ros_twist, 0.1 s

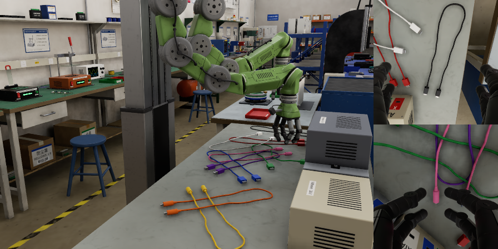R 445 103 74, 0 0 -100, -77 64 0, 26, tips 19 -21 147, 18 21 147, -18 21 147, -18 -21 147. L 359 439 191, 0 -1 -100, 0 100 -1, 126, tips 18 74 147, 18 -74 147, -18 -74 147, -18 74 147. Base. Camera 622 -1275 487, -39 88 -25, 92 40 -2

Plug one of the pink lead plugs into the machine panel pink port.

right_twist: {linear: {x: -0.021, y: -0.022, z: -0.126}, angular: {x: 0.00, y: 0.01, z: -0.07}}
right_gripper: {position: 0.025}
right_thumb: {thumb_x: 0.000, thumb_y: 0.000, thumb_z: 0.000}
right_index: {index_x: 0.000, index_y: 0.000, index_z: 0.000}
right_middle: {middle_x: 0.000, middle_y: 0.000, middle_z: 0.000}
right_ring: {ring_x: 0.000, ring_y: 0.000, ring_z: 0.000}
left_twist: {linear: {x: 0.000, y: 0.000, z: 0.000}, angular: {x: 0.00, y: 0.00, z: 0.00}}
left_gripper: {position: 0.126}
left_thumb: {thumb_x: 0.000, thumb_y: 0.000, thumb_z: 0.000}
left_index: {index_x: 0.000, index_y: 0.000, index_z: 0.000}
left_middle: {middle_x: 0.000, middle_y: 0.000, middle_z: 0.000}
left_ring: {ring_x: 0.000, ring_y: 0.000, ring_z: 0.000}
cmd_vel: {linear: {x: 0.000, y: 0.000}, angular: {z: 0.00}}
